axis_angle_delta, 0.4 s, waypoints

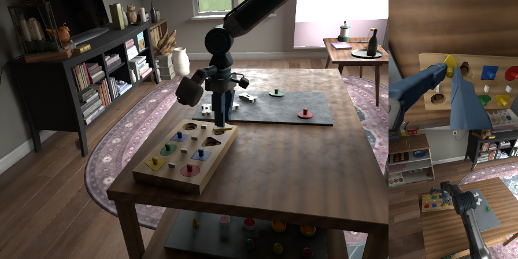R 682 86 88, 2 6 -100, 35 93 6, 15. Base. Camera 483 920 529, 29 -83 -47, -96 -28 -8

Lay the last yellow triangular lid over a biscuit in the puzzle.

position: 2.9 4.4 -2.4; rotation: 0.26 -0.47 -0.85 1.2; gripper: 1.3
base: 0.0 0.1 0.0
